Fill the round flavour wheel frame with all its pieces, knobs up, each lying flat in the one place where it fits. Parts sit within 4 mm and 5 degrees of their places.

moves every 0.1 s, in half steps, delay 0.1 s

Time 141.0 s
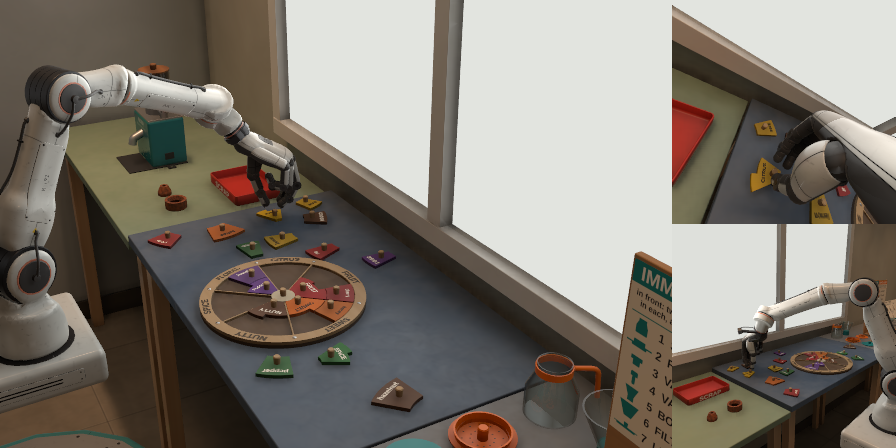C526 R454718735500600500598500518017t521547677i534586678m509585678r486557594l470555585e359622648

hold
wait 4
R499506496
R499516496
R499522496
R499522498t500503500i500497500m500496500
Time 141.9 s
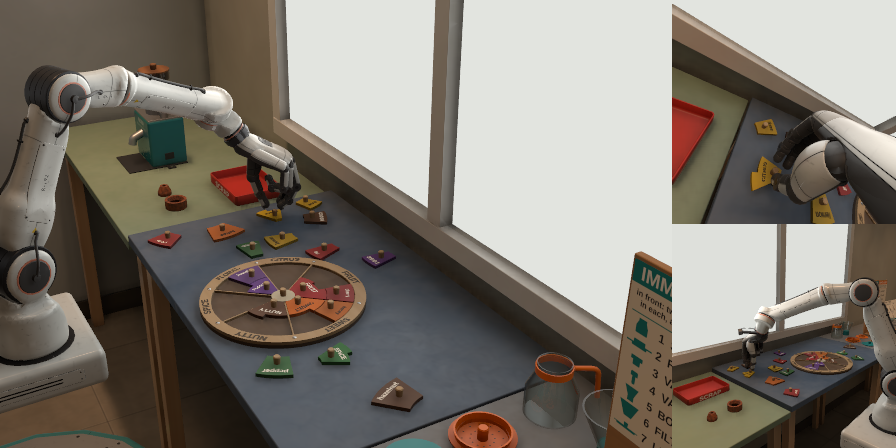C526 R454720735500600500598500518017t521548677i534586678m509585678r486557594l470555585e359622649

R497516499t500505500i500495500m500494500
R497510499t500505500i500495500m500494500
Rt500505500i499494500m500494500
R499500498t500505500i499494500m500494499
Rt500502499i499499499m500498499
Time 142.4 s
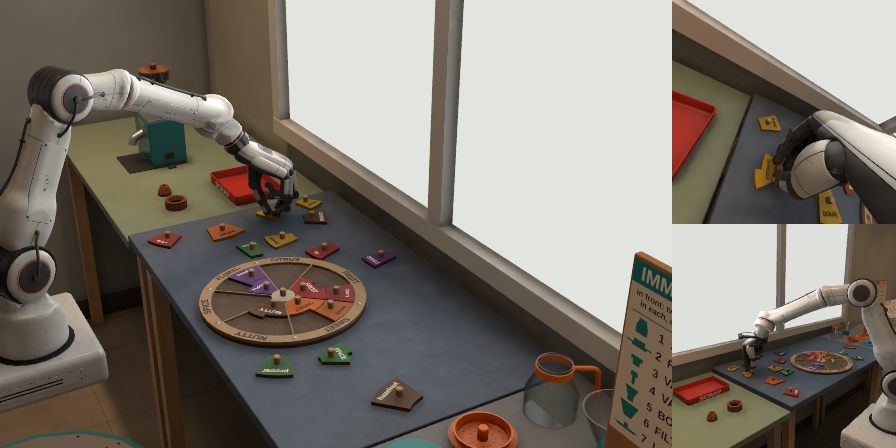C526 R454724735500600500598500518005t521552677i534580679m509578679r486557594l470555585e360622649

Rt501506497i499498498m500498498r500500498l501500498
Rt501507497r500500496l501501496
Ri500497499m500497499r500500496
R500496496i500496499r500500496l501501496
R500484496r500500496l501501497
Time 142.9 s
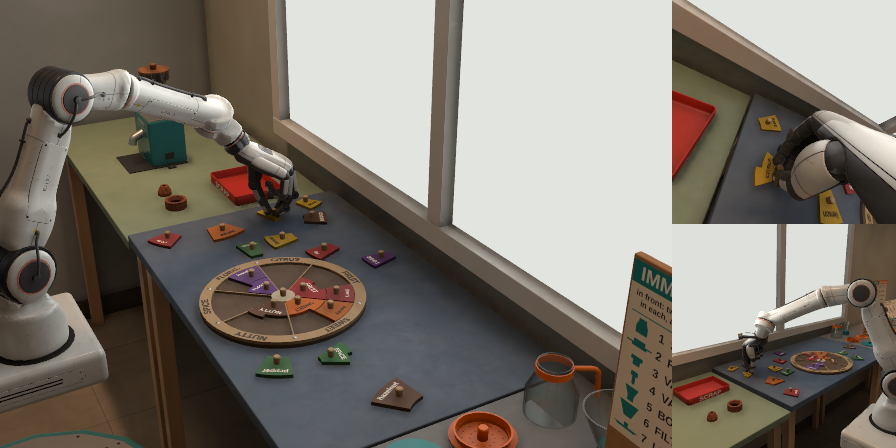C526 R454724735500600500598500518003t522554676i534580678m509577678r486557589l470556581e360622649

R499470492t500506499r500501496l500501497
R501452480500502500500r500501496l500501497
R503444463500504500500
R507454433500508500500r499501497l500501497
R512472408500512500500
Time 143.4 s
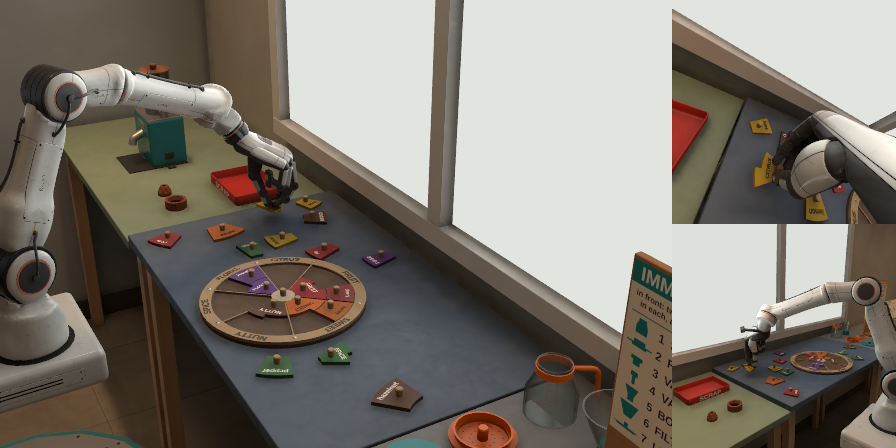C526 R454714729500600500599500516003t522554677i534579678m509577678r486558584l470558576e356619643

R514482396500514500500
R513484394498514501500r500502499
R511486395498514501500
R513486394498514501500
R512490392498516501500
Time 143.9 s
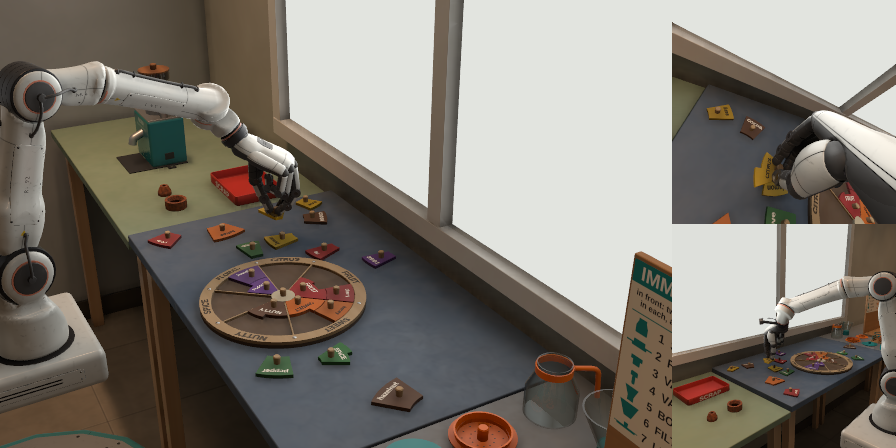C526 R458710702500600501600500503003t522554677i534579678m509577678r486560582l469559574e348615630

R513496394498516501500
R514504396498514501500
R513508394498514501500
R513512394497514499500
R514512396497514499500
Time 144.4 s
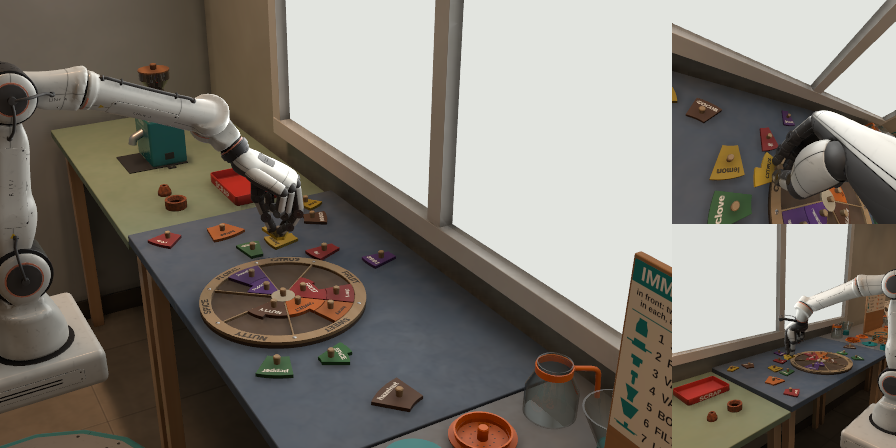C526 R462710674500600501599501489003t522554677i534579678m509577678r486560581l469559574e341614623

R512514397497514499500
R511514400497514499500
R510518415497512499500
R509522433498510501500
R504526460498506501500
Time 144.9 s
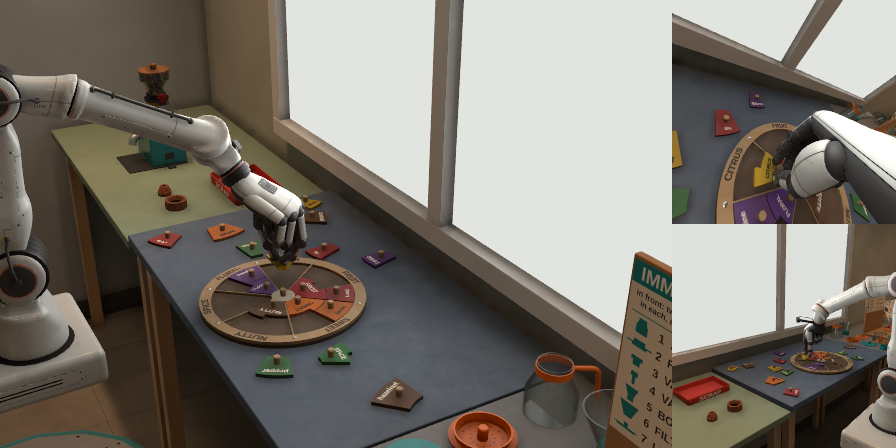C526 R465714648500600501598500478003t522554677i534579678m509577678r486560581l469559574e339614620

R502522484
R500512496497502499500
hold
hold
hold
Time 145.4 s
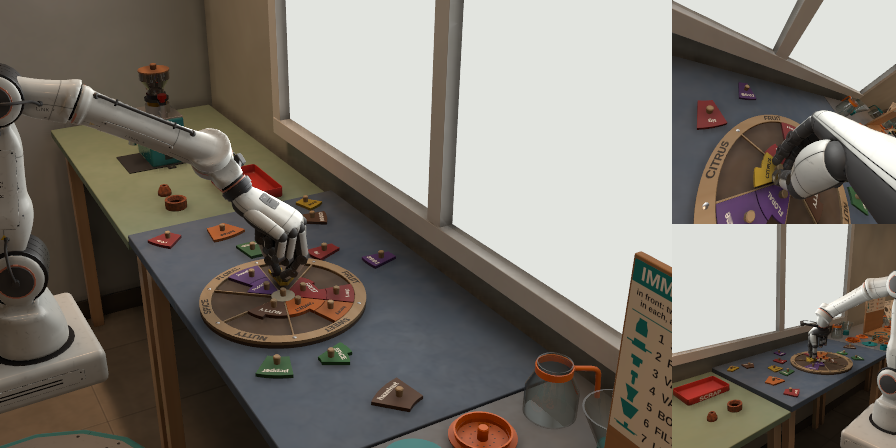C526 R465718644500600500597500475003t522554677i534579678m509577678r486560582l469559574e340614621

hold
R500500500
R500502500
hold
hold
R500498500
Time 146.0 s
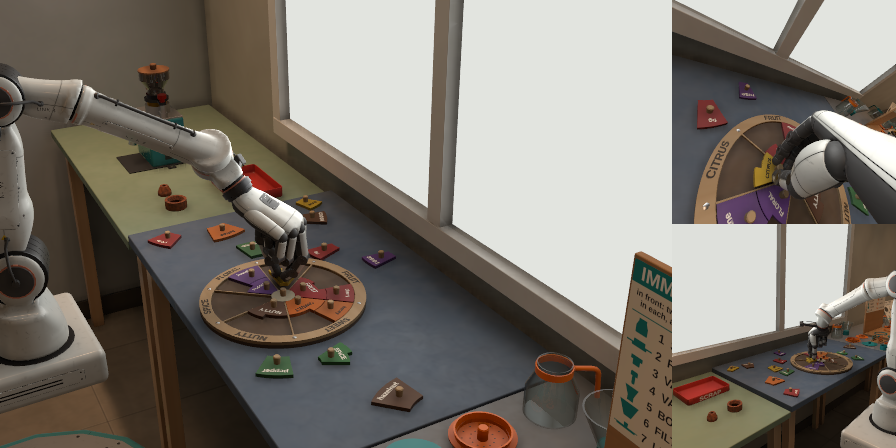C526 R466719644500600500597500475003t522554677i534579678m509577678r486560582l469559574e340614621

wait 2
R497504499500504500500
R497506499
R497508499
R499508498
R500508496
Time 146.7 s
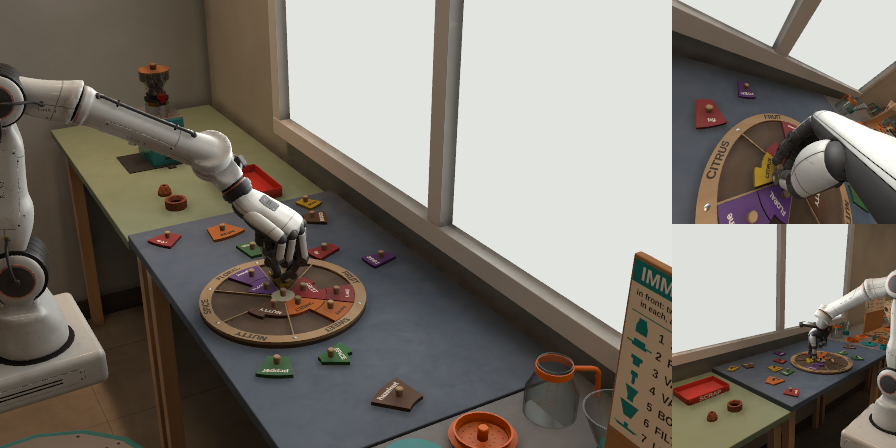C526 R465720644500600500596500474003t522554677i534579678m509577678r486560582l469559574e341614621

R500506494
R499506492
hold
hold
hold
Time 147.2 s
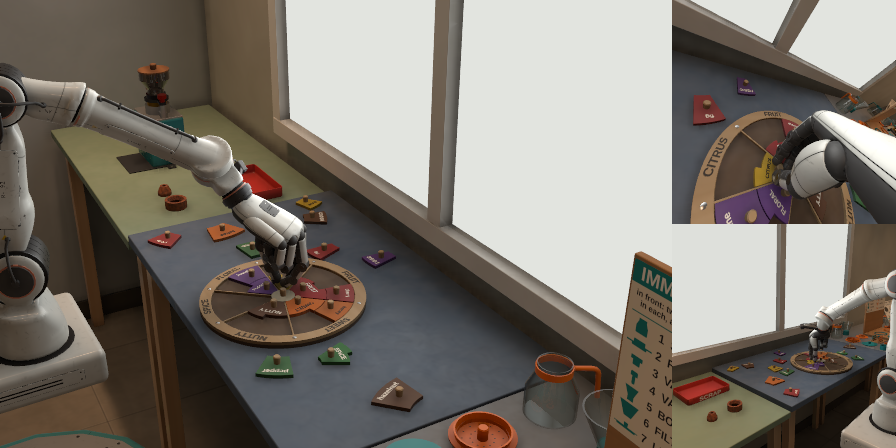C526 R465722643500600500596500474003t522554677i534579678m509577678r486560582l469559574e342614621

R500500500t500503499i499498500m500499500
R500502500t500499500i500499500m500499500
Ri500501500m500501500
Rt500499500i500502500m500502500
R497500499t500498500i500503500m500503500
R498496501t500497500i500503500m500504500
R499484503t500493500i500506500m500509500r500498504l500499502
R501470508t500496500i500504500m500507500r500497505
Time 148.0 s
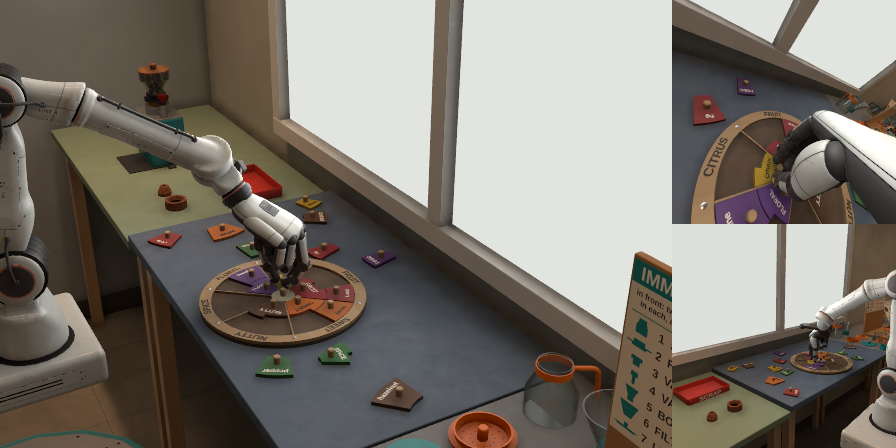C526 R465721643500600500596500474013t522549677i534584678m509583678r486559583l469558575e341614621

R501460530i500502500m500503500r500496505l501498508
R502458555500502500500r500497505
R504470582i499499500r500500503l500500504
R505484599r500500503l500500503
R506488607500502500500r500500503
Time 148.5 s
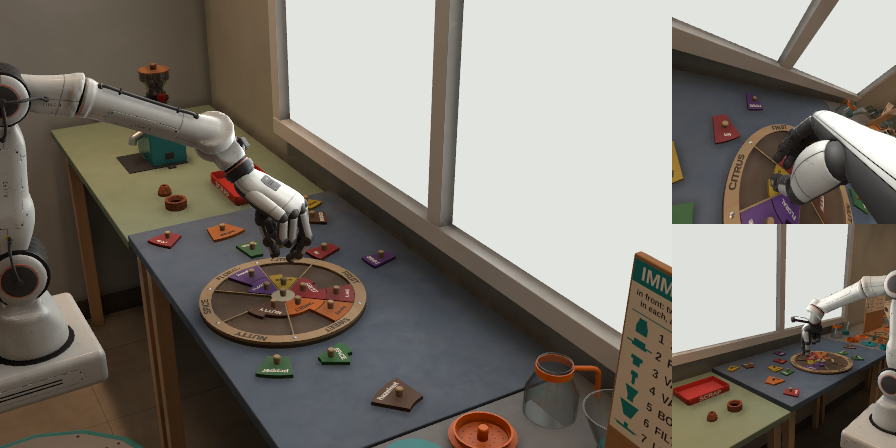C526 R466713660500600499596500473018t522547677i534586678m509586678r486556590l469557583e344614623

R506486611r500500503
R507486609r500501502l501499501
R506486611503502501500
R505488609r500501501
R505492609
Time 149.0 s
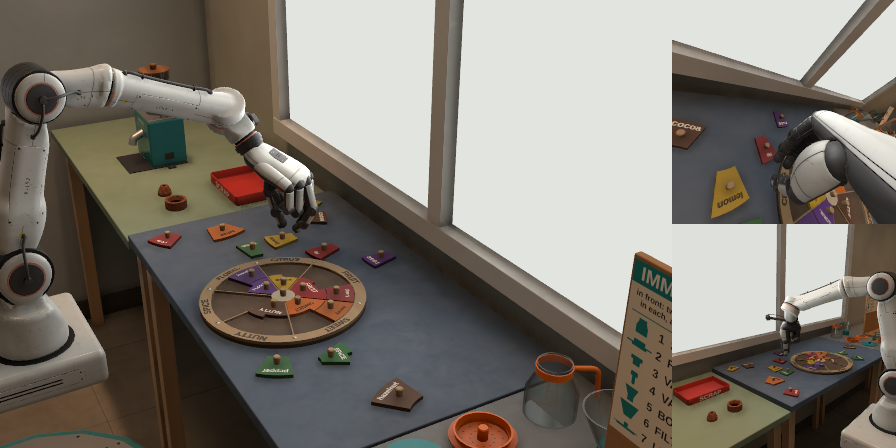C526 R468709691500600499595500470018t522547677i533585678m509586678r486556593l470555585e355617635

R507498609502500499500
R507502609502502499500
R505506609
R505510607
R506512607502502499500
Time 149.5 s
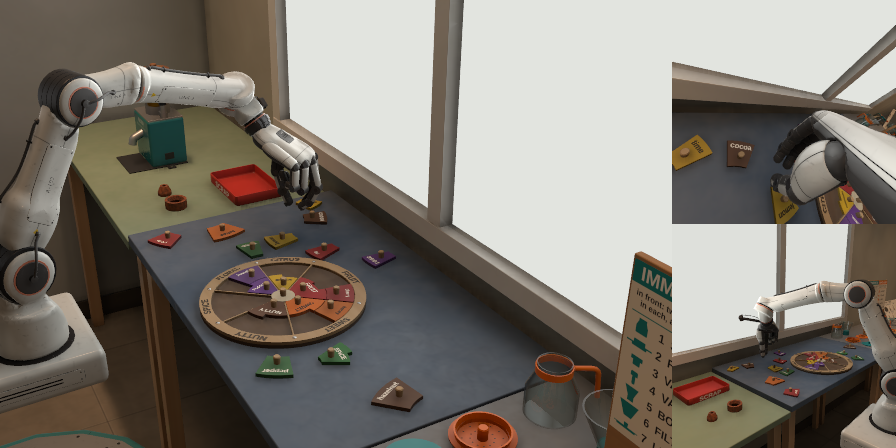C526 R470710721500600499595500469018t522547677i533585678m509586678r486557594l470555585e367626653

R507512609
R505512609
R506510605502500499500
R505510592
R504514573504502500500
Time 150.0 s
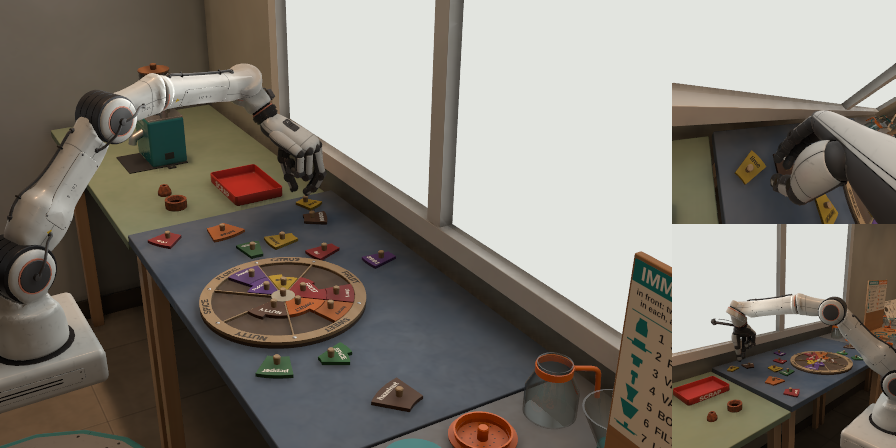C526 R472714750500600498594500467018t522547677i533585678m509586678r486557594l470555585e376645674

R504516544
R503516520502500499500
R502510506
hold
hold
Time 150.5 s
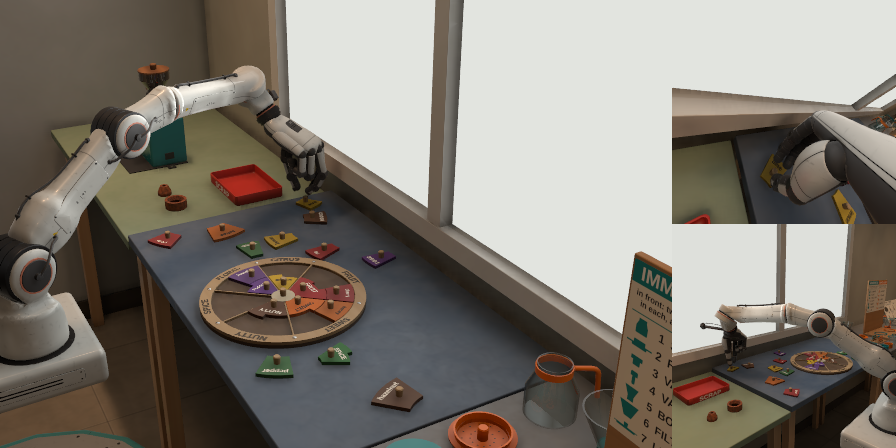C526 R472718757500600499594500466018t522547677i533585678m509586678r486557594l470555585e378653679

hold
hold
hold
R500496496
hold
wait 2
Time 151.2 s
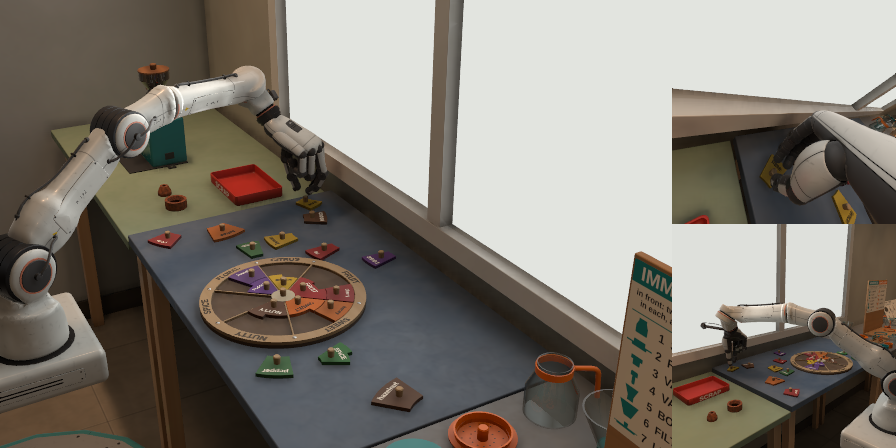C526 R473718756500600500594500466018t522547677i533585678m509586678r486557594l470555585e378652679

R497508499
R497518499
R497524499
R499522498t500503500i500497500m500496500
R499516498t500505500i500495500m500494500
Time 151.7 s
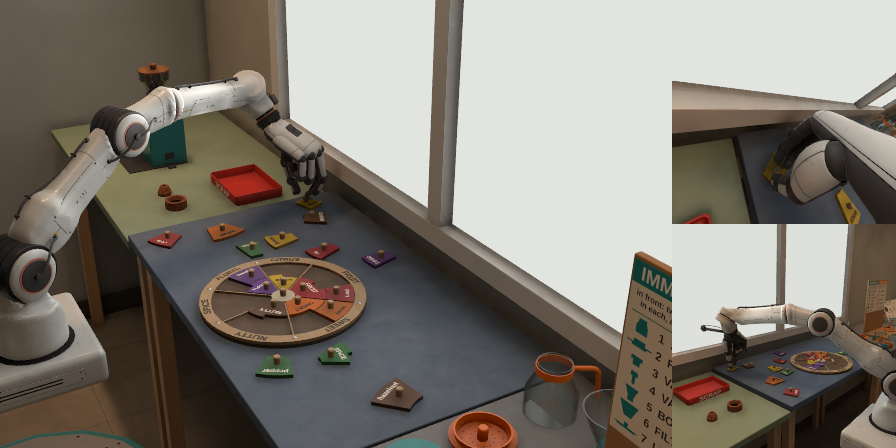C526 R472722757500600500594500467017t522547677i533585678m509586678r486557594l470555585e378652679

R500510496t500505500i500494500m500494500
R501504497t500505500i500494500m500494500
R499500498t500505500i500494500m500494500
Rt500502499i500498499m500499499
Rt500506498i499498499m499498498r500501498l500500498
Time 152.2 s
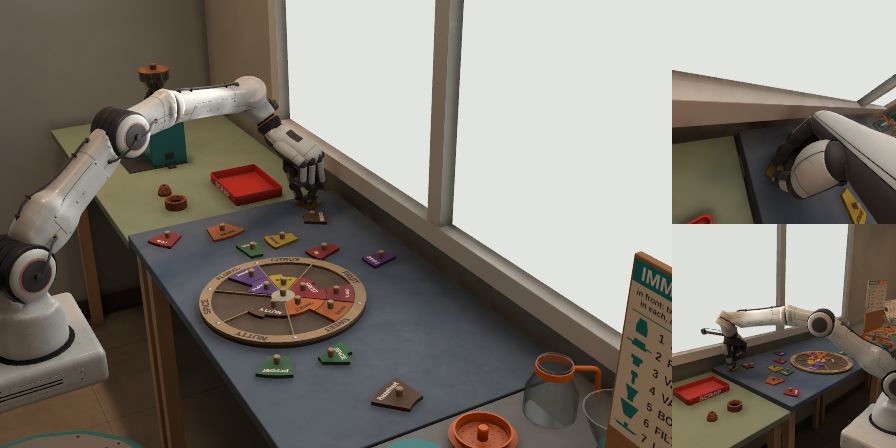C526 R472724756500600500594500467005t522552677i534578679m510577679r486557594l470555585e378652679

Rt500507497i499498498r500500496l501500496
Rt501508498i499496499m500496499r500500496
R500496496t501507498r500500496l501501496
R500484496r500500496l501501496
R500468494500496500500r500500496
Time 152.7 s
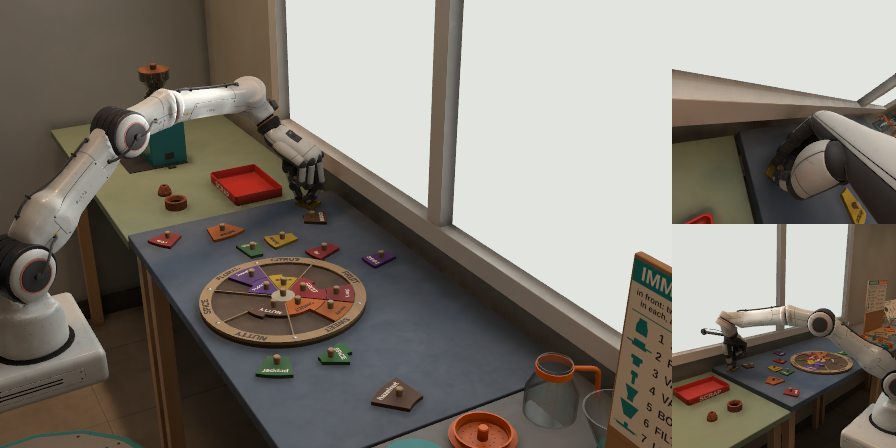C526 R472724756500600500594500467004t522553677i534578679m509577678r486557588l470556580e378652679

R497450482500488500500m499497498r500501496l500501497
R494444468500480500500
R494456455502472499500r499501497l500501498
R493476447502466499500
R493488443500464500500r499502498l500501498
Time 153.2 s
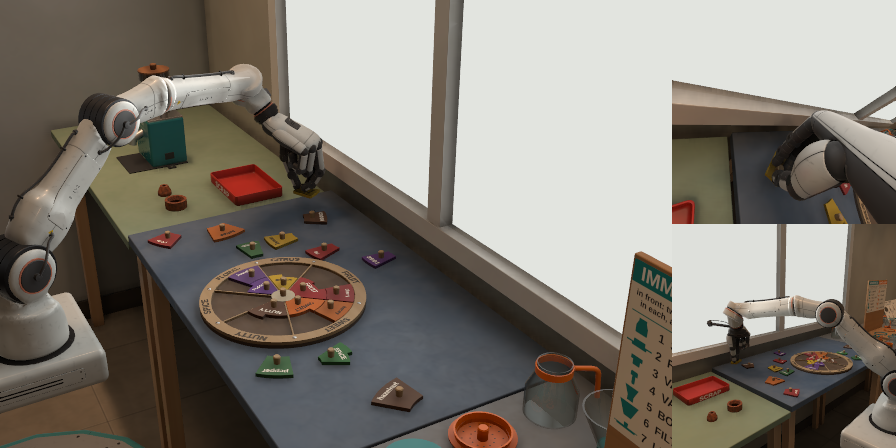C526 R472713749500600500599500484003t522553676i534578679m508577678r486558583l470558575e373637666

R491492443500462500500
R493492443500462500500
R492490441502462499500
R492488441503462501500
R492488441501462502500
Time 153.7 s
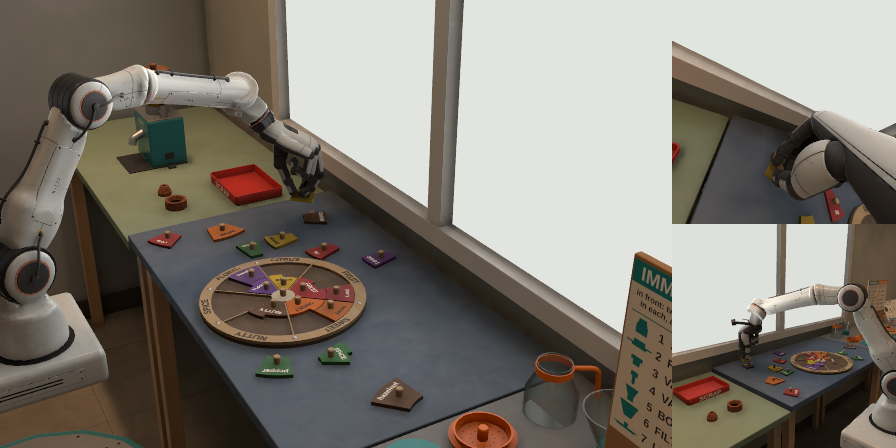C526 R470712734501600500598499520003t522553676i534578679m508577678r486559582l469558574e365624649

R493488443500464500500
R493490443500464500500
R493490443500462500500
R493492443501462502500
R493494443501462502500
